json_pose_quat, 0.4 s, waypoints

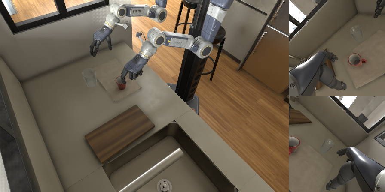R 601 -115 1081, 20 4 -98, 96 17 20, 96, tips 15 -12 123, 23 106 124, 6 106 125, -10 40 66, -21 40 60. L 566 151 1080, 4 0 -100, -100 3 -4, 83, tips 16 2 125, 24 -96 126, 6 -96 126, -10 -40 66, -22 -39 59. Camera 911 728 1795, -36 -49 -79, -82 57 2
{"right": {"position": [0.601, -0.115, 1.081], "rotation": [0.065, 0.640, 0.761, 0.079], "gripper": 0.096, "thumb": [0.015, -0.012, 0.123], "index": [0.023, 0.106, 0.124], "middle": [0.006, 0.106, 0.125], "ring": [-0.010, 0.040, 0.066], "little": [-0.021, 0.040, 0.060]}, "left": {"position": [0.566, 0.151, 1.080], "rotation": [0.012, -0.696, 0.718, -0.014], "gripper": 0.083, "thumb": [0.016, 0.002, 0.125], "index": [0.024, -0.096, 0.126], "middle": [0.006, -0.096, 0.126], "ring": [-0.010, -0.040, 0.066], "little": [-0.022, -0.039, 0.059]}}

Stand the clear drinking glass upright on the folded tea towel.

{"right": {"position": [0.686, -0.063, 1.091], "rotation": [0.064, 0.618, 0.779, 0.083], "thumb": [0.015, -0.013, 0.123], "little": [-0.021, 0.040, 0.059]}, "left": {"position": [0.529, 0.225, 1.102], "rotation": [0.027, -0.704, 0.709, -0.025], "gripper": 0.084, "thumb": [0.015, 0.002, 0.125], "little": [-0.022, -0.040, 0.059]}}
